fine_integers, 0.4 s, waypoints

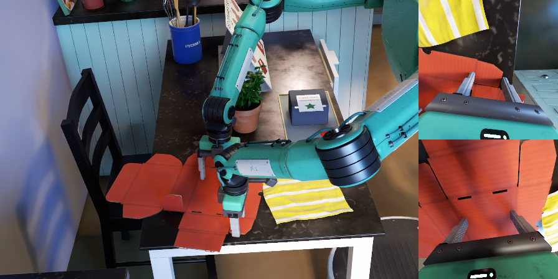R 631 73 16, 3 16 -99, -98 21 0, 100. L 585 273 14, -1 -4 -100, 20 98 -4, 62. Base. Camera 560 1399 1043, 6 -83 -56, -100 -2 -8
63069,7341,1605,-18973,23403,1522,9972,58525,27295,1377,-3214,-31184,664,6238,0,0,0

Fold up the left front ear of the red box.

62908,7377,569,-18882,23455,1589,10000,58234,26070,3402,-3252,-31136,1324,6032,71,65,-12
